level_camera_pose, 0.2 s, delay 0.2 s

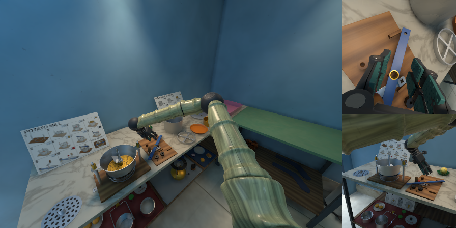R -146 573 733, 38 82 44, 93 -32 -21, 42. Camera 675, 0 45 90, 100 0 0
R463643433538582544593468479042

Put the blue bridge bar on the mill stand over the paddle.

R464645433538582544593468479038
